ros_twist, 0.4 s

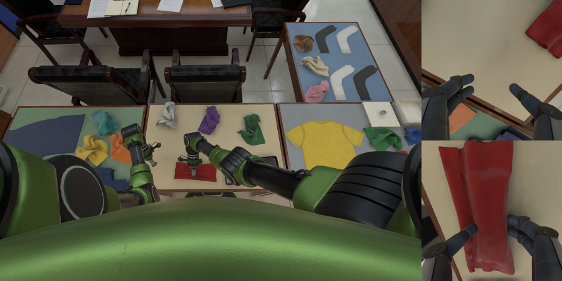R 304 93 802, -13 0 -99, 99 -4 -13, 49, tips 0 -33 145, 12 33 147, -12 33 147. L 357 333 860, 6 0 -100, -90 -43 -5, 60, tips 0 39 145, 12 -38 146, -12 -38 146. Base. Head 0 69. Camera 90 2 1808, 36 0 -93, 0 -100 0

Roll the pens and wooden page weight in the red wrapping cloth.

right_twist: {linear: {x: -0.097, y: -0.001, z: 0.001}, angular: {x: 0.01, y: 0.00, z: 0.05}}
right_gripper: {position: 0.033}
right_thumb: {thumb_x: 0.000, thumb_y: 0.000, thumb_z: 0.000}
right_index: {index_x: 0.000, index_y: -0.002, index_z: 0.000}
right_middle: {middle_x: 0.000, middle_y: 0.000, middle_z: 0.000}
left_twist: {linear: {x: 0.000, y: 0.000, z: 0.000}, angular: {x: 0.00, y: 0.00, z: 0.00}}
left_gripper: {position: 0.060}
left_thumb: {thumb_x: 0.000, thumb_y: 0.000, thumb_z: 0.000}
left_index: {index_x: 0.000, index_y: 0.000, index_z: 0.000}
left_middle: {middle_x: 0.000, middle_y: 0.000, middle_z: 0.000}
cmd_vel: {linear: {x: 0.000, y: 0.000}, angular: {z: 0.000}}
head: {pan: 0.00, tilt: 0.00}
